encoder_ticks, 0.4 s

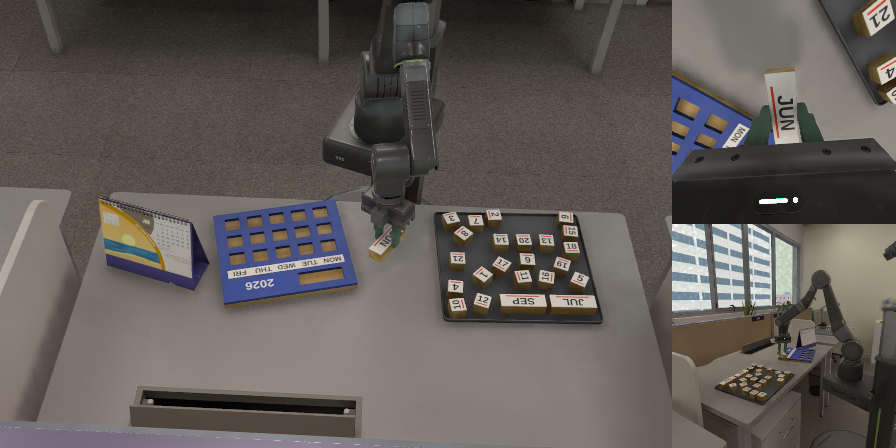R joints -29 33 94 3 50 41, 491 176 97, 3 5 -100, 23 97 6, 32. Torso joints 411. Base. Camera 1607 509 1448, -61 -25 -75, -39 92 1
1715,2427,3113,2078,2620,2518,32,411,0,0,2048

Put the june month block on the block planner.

1862,2494,3023,2054,2627,2775,0,411,0,0,2048
